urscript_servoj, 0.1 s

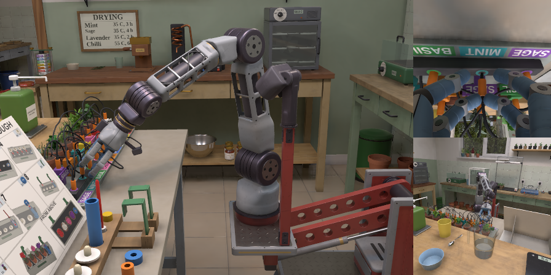R joints -38 4 110 -37 33 -33, 807 288 869, 66 9 -74, -12 99 2, 29, tips 18 -23 147, 18 23 146, -18 9 144, -18 -9 144. Torso joints 77. Base. Camera 437 1382 1295, 3 -95 -30, -100 -2 -2
servoj([-0.6585, 0.0778, 1.9224, -0.6479, 0.5781, -0.5715])
rq_move(196)
set_thumb([0.018, -0.023, 0.147])
set_index([0.018, 0.023, 0.146])
set_middle([-0.018, 0.009, 0.144])
set_ring([-0.018, -0.009, 0.144])
set_torso([0.077])
set_base([0.000, 0.000, 0.0000])

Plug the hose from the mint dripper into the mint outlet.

servoj([-0.6583, 0.0837, 1.9349, -0.6639, 0.5638, -0.5520])
rq_move(195)
set_thumb([0.018, -0.023, 0.146])
set_middle([-0.020, -0.001, 0.139])
set_ring([-0.019, 0.002, 0.139])
set_base([0.000, 0.000, 0.0001])
